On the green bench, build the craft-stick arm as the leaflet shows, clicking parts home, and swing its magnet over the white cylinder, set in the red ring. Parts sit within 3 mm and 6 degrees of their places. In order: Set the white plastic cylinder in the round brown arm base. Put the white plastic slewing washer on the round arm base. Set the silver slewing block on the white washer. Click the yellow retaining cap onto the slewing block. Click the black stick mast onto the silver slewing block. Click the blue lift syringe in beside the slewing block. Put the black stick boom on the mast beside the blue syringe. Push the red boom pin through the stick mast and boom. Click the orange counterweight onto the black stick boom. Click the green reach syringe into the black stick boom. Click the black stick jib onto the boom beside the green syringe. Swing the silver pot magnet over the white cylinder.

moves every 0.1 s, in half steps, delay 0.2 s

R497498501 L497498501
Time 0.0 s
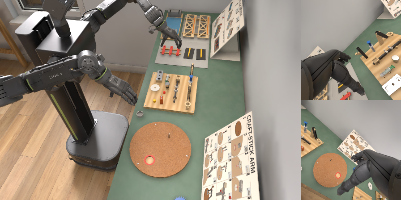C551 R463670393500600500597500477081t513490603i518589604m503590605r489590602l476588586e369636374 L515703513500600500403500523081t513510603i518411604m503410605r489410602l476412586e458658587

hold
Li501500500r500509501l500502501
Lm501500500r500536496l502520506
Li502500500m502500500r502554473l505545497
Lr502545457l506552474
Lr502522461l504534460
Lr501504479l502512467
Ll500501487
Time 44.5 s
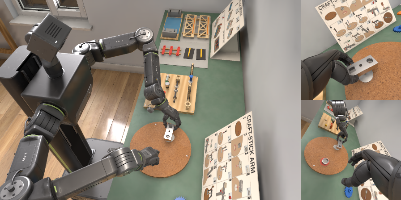C551 R486704341500600500570500571047t513510604i520569606m505569605r491534555l482533550e402658295 L511739403492595471403500526029t513482604i520441605m505440605r491464547l482465543e480676494

L498512503
L499514502
L499514502
L499514502
L497514501
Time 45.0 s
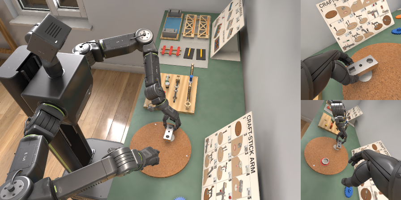C551 R486704341500600500570500571047t513510604i520569606m505569605r491534555l482533550e402658295 L511742403492594467404501526029t513482604i520441605m505440605r491464547l482465543e480679496

L497514501
L497514501
L498514503
L498514503
L498514503
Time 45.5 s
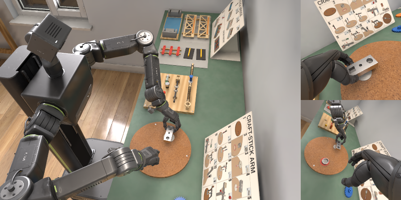C551 R486704341500600500570500571047t513510604i520569606m505569605r491534555l482533550e402658295 L511745403492594467404501526029t513482604i520441605m505440605r491464547l482465543e480681496

L499514502
L499514502
L499512502
L496510502
hold
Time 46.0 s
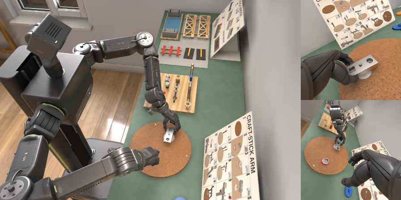C551 R486704341500600500570500571047t513510604i520569606m505569605r491534555l482533550e402658295 L511748403492594467404501526029t513482604i520441605m505440605r491464547l482465543e480683495

hold
hold
L499498502
hold
hold
Lt501486497i499508498m499507498
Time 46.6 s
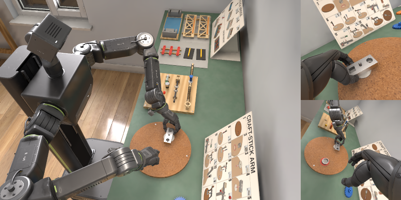C551 R486704341500600500570500571047t513510604i520569606m505569605r491534555l482533550e402658295 L511749403492594467404501526029t513482604i520440605m505440605r491464547l482465543e480684495

Lt500495499i500503499m500502499
Lt500501500i500499500m500499500
Lt500501500i500498500
Lt500501500i500498500m500498500
Lt500502500i500498500m500497500
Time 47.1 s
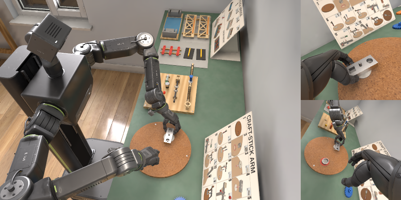C551 R486704341500600500570500571047t513510604i520569606m505569605r491534555l482533550e402658295 L511749403492594467404501526032t513484605i520439605m505439605r491464547l482465543e480684495

Lt500505500i500495500m500494500r500501501l500501501
hold
Lt500503500m500497500r500502505l500502504
Lr500501504
Ll501501505
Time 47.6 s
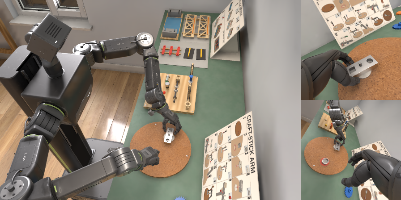C551 R486704341500600500570500571047t513510604i520569606m505569605r491534555l482533550e402658295 L511749403492594467404501526043t513488605i520434605m505433605r491465548l482466544e480684495

L497484501r500500502e502482497
L498468503500502500500l501500503
L494456510501508498500r500500502
L492454521504516498500
L487462534507528497500r500500502l500500501
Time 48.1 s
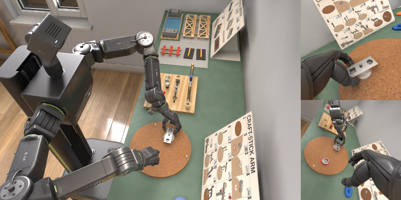C551 R486704341500600500570500571047t513510604i520569606m505569605r491534555l482533550e402658295 L511746404492594467404501527043t513489605i520434605m505433605r491466553l482467549e480681496

L481472547507538497500
L479480555509546496500
L477484558510550494500r500500501
L476486560510550494500
L476488560510550494500
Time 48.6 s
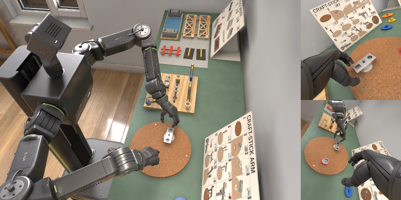C551 R486704341500600500570500571047t513510604i520569606m505569605r491534555l482533550e402658295 L508740412487596475413501549043t513489605i520434605m505433605r491466555l482467550e476673504

L476488560509550493500
L476488560509550493500e471478541
L476488560508550491500e469490544
L476488560508550491500
L476488560508552491500
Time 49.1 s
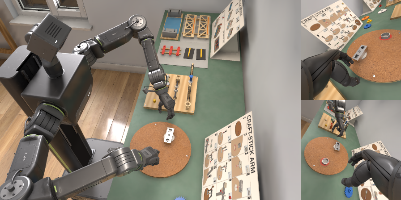C551 R486704341500600500570500571047t513510604i520569606m505569605r491534555l482533550e402659295 L503738424485598485434501575043t513489605i520434605m505433605r492466555l482467550e470668513

L474488559507552492500
L474488559505552491500
L472488558505552491500
L471488560503552490500
L473490561503552490500
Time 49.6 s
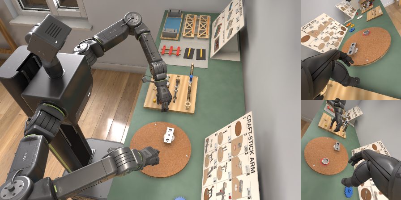C551 R486704341500600500570500571047t513510604i520569606m505569605r491534555l482533550e402659295 L499736435488599494462501593043t513489605i520434605m505433605r492466555l482467550e464670523

L473490561502552489500
L473490561502550489500
L474494559502550489500e468510530
L475502557502548489500e475510522
L478520552503542490500e482510515
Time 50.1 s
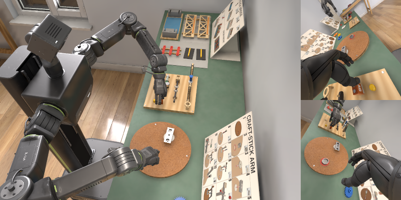C551 R486704341500600500570500571047t513510604i520569606m505569605r491534555l482533550e402659295 L494734447495600498495502600043t513489605i520434605m505433605r492466555l482467550e456674530

L481536544502536492500
L486550531503526495500
L491554518
L495542509
hold
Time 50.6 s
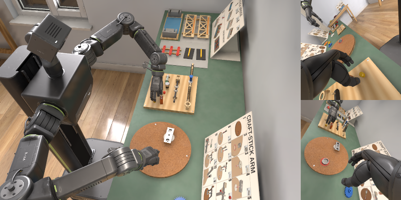C551 R486704341500600500570500571047t513510604i520569606m505569605r491534555l482533550e402659295 L491741454500600500518500598043t513489605i520434605m505433605r492466555l482467550e454677532

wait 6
L498500499
hold
hold
hold
L497502501t500497500i500503500m500503500
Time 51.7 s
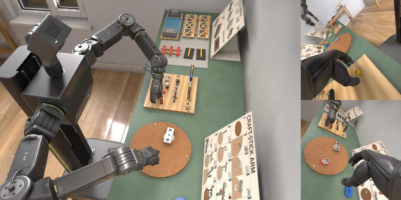C551 R486704341500600500570500571047t513510604i520569606m505569605r491534555l482533550e402659295 L491744455500600500519500598043t513489605i520434605m505433605r492466555l482467550e454678532

L497504501t500495500i500505500m500505500
L498508499
L498508499t500495500i500505500m500505500
L498510499t500496500i500504500m500504500
L497510501498500499500t500499500i500501500m500501500
L497510501t500495499i499502500m500502500l500500499
